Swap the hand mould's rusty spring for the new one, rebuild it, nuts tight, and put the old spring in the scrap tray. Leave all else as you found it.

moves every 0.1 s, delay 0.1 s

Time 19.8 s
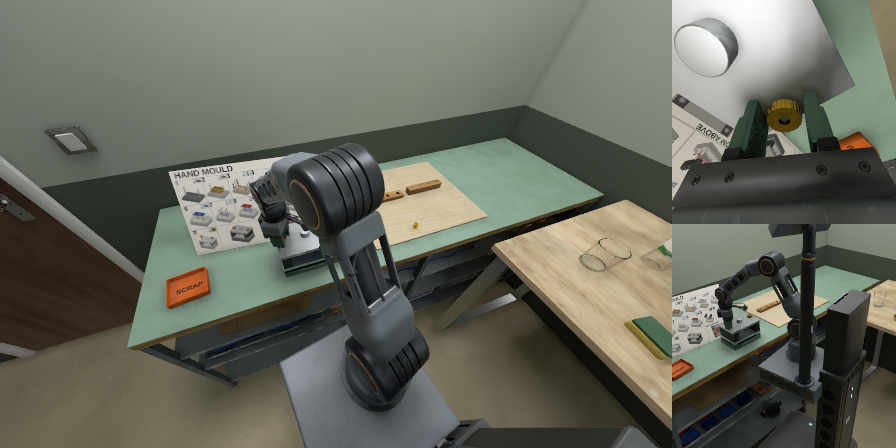C548 R453641362500600500475500403039e496545306 E472548

R500500500500533500500
R500500500500511500500
hold
hold
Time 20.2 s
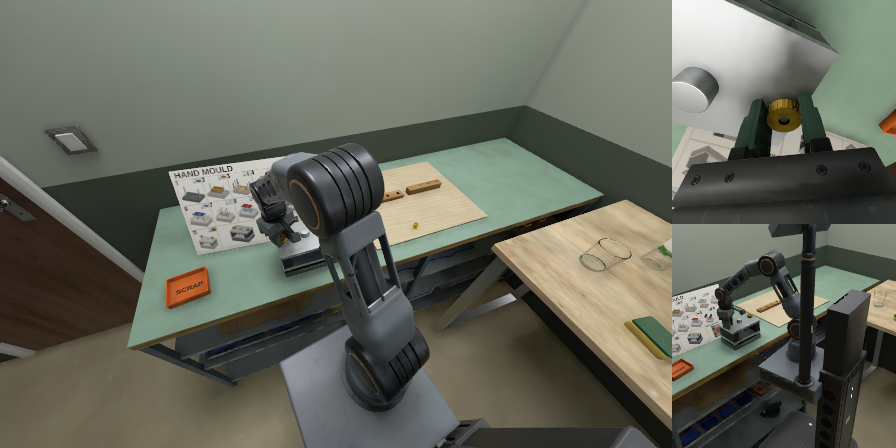C548 R453641362500600500438500421031e496545306 E472548

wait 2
R500500500500475500500
R500500500500451500500
R500500500500443500500
R500500500500443500500
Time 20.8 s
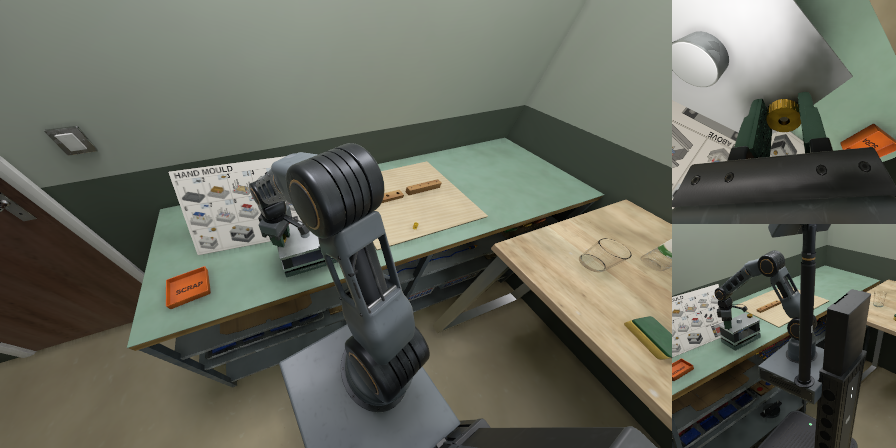C548 R453641362500600500482500402030e496545306 E472548

R500500500500443501500
R500500500500443501500
R500500500500442500500
R500500500500442500500
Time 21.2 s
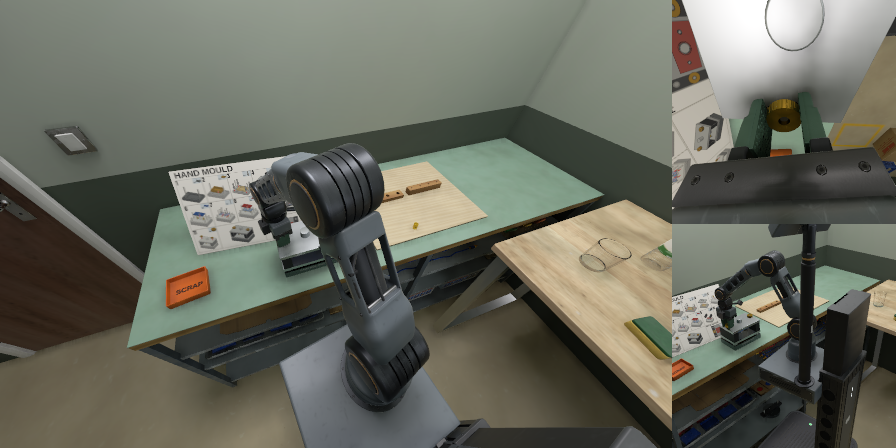C548 R453641362500600500555500417030e496545306 E472548

R500500500500442501500
R500500500500442501500
R501499500500442500500
R501499500500442500500
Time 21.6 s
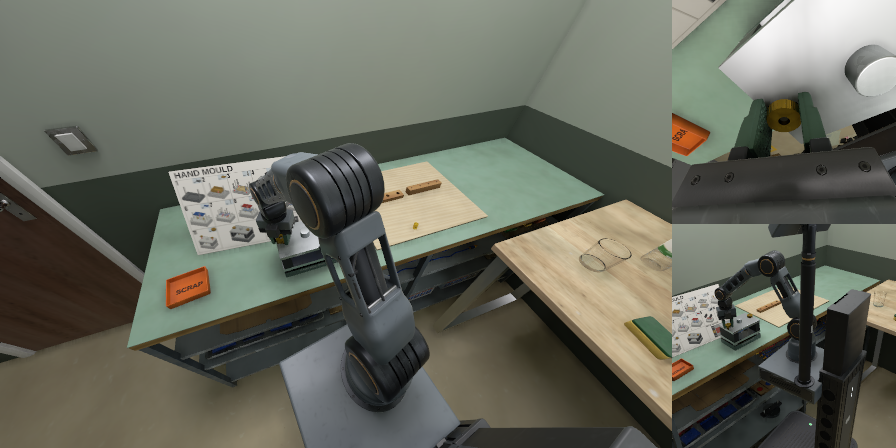C548 R453641362500600500600500502030e496545306 E472548

R501499500499443500500
R501499500499443500500
R501499500500442501500
R501499500500442501500
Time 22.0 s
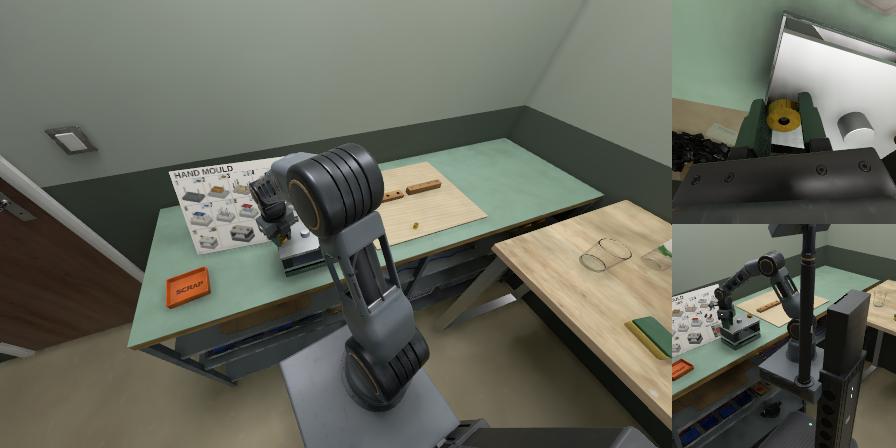C548 R453641362501600500562500578030e496545306 E472548

R501499500500443500500
R501499500500442500500
R501499500500442500500
R501499500500443500500
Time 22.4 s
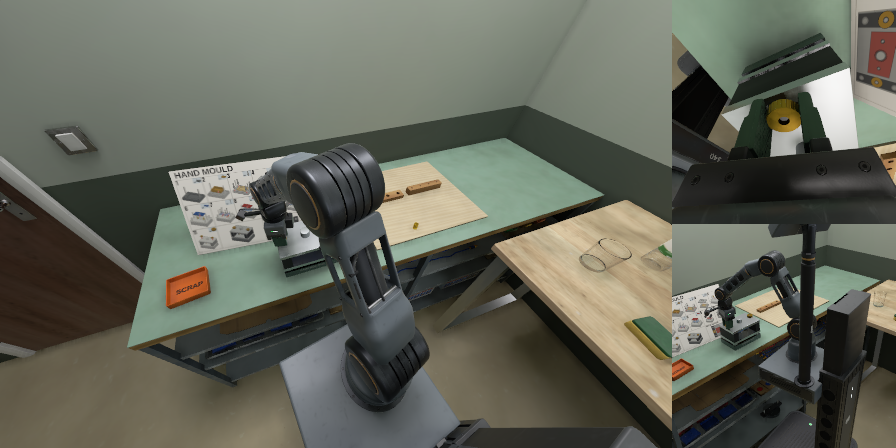C548 R453641362500600500489500599030e496545305 E472548

R501499500500442500500
R501499500500442500500
R501500500500442500500
R501500500500443500500
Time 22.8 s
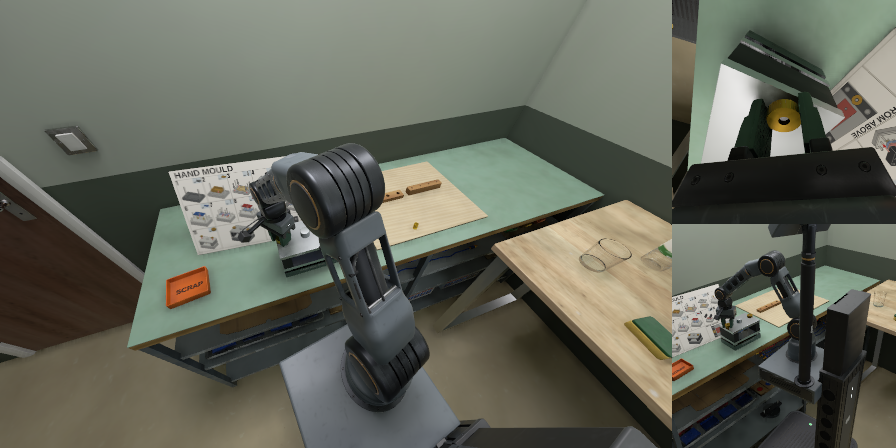C548 R453641362500600500411500545030e496545305 E472548

R501500500500443500500
R501500500500450500510
R501500500500491500508
R501500500500535500500
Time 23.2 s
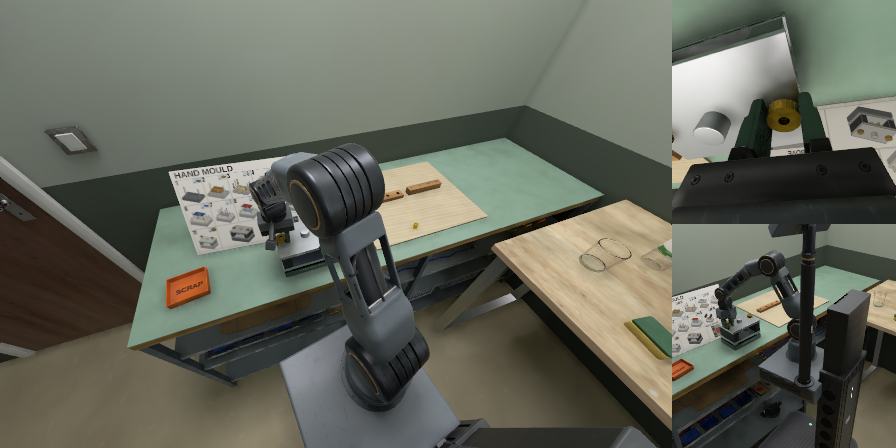C548 R453641362500600500404500474030e496545305 E472548

R500500501500555500500
R501500501500558500500
R500499500500557500500
R500499500500558500500
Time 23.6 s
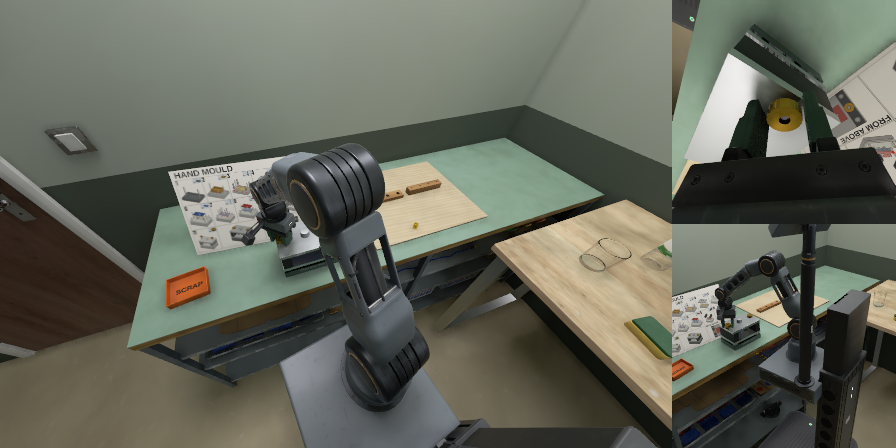C548 R453641362500600500414500551038e496545305 E472548

R500500500500558499500
R500500500500558499500
R500500500500557500500
R500500500500557500500
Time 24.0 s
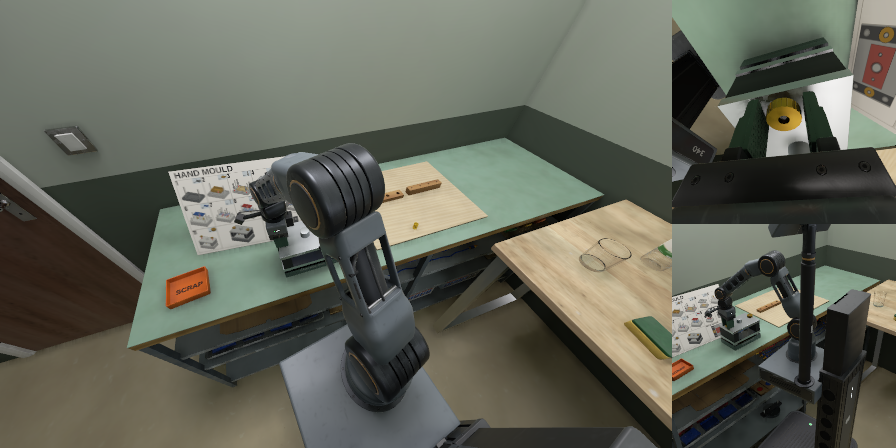C548 R453641362501600500475500597038e496545305 E472548

R500500500500558500500
R500500500500558500500
R500500500500557500500
R500500500500558499500
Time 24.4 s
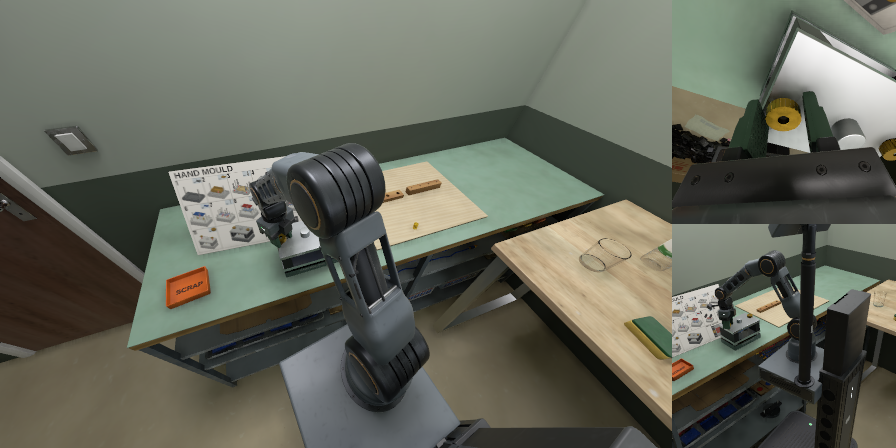C548 R453641362500600500568500574038e496545305 E472548

R500500500500558499500
R500500500500557500500
R500500500500557500500
R500500500500558500500
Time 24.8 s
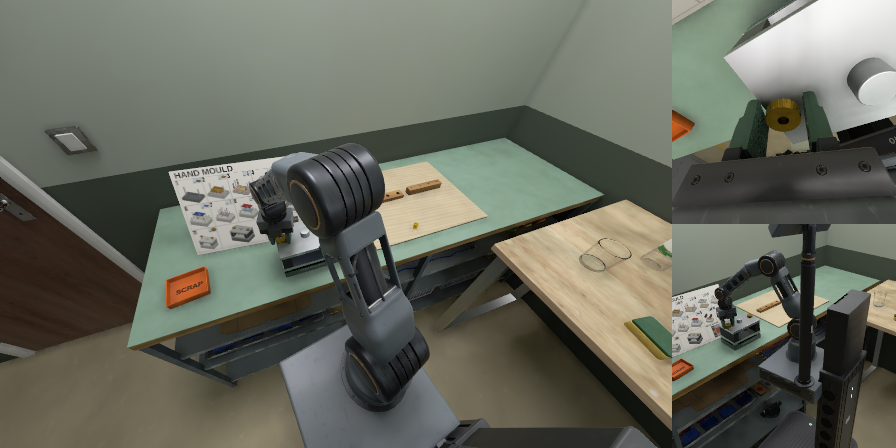C548 R453641362500600500600500495038e496545306 E472548

R500500500500558500500
R500500500500558500500
R500500500500558499500
R500500500500558499500
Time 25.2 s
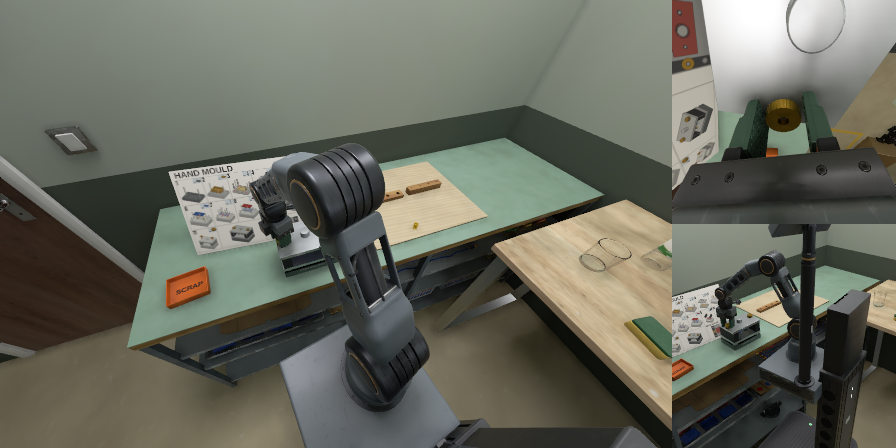C548 R453641362500600500559500419038e496545306 E472548

R500500500500558500500
R500500500501557500482
R500500500500557499500
R500500500500553500500
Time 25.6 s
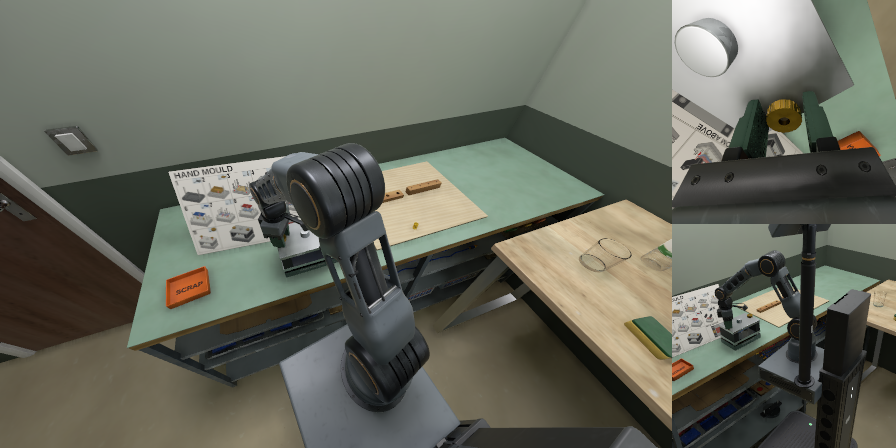C548 R453641362500600500475500403038e496545306 E472548

R500500501500534500500
hold
hold
hold
